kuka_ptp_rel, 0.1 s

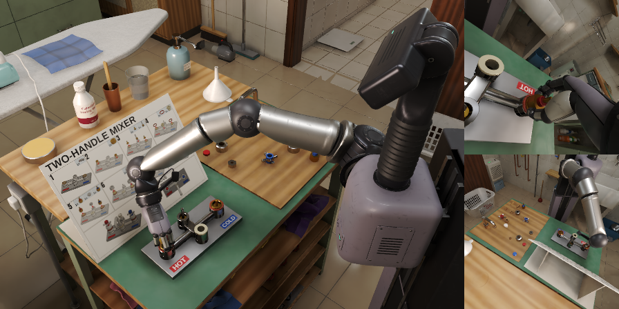R joints 109 7 19 55 13 -72 -122, 542 -53 71, 1 0 -100, -49 87 -1, 26, tips 14 20 105, 20 57 106, 6 59 105, -8 34 55. Torso joints 748. Base. Camera 302 626 1000, 7 -74 -67, -100 -9 -1

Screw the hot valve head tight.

PTP_REL {A1 -0.39, A2 -0.16, A3 0.06, A4 -0.64, A5 -0.16, A6 -0.46, A7 -0.15}
GRIP(27.2)
SET_middle({middle_x 0.0, middle_y -1.0, middle_z -0.1})
